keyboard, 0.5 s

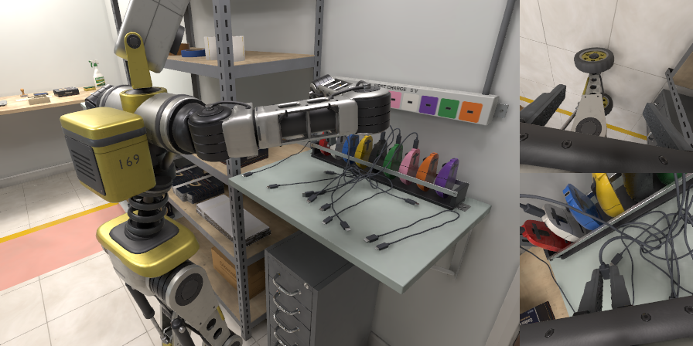R 224 348 968, 24 88 40, 43 28 -86, 12. L -459 885 1009, 9 92 -38, 80 16 58, 110. Base. Camera 1408, -1 43 90, 100 3 0

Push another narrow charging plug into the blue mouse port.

R> d75 r31 w70 i5 q5 l35 x12
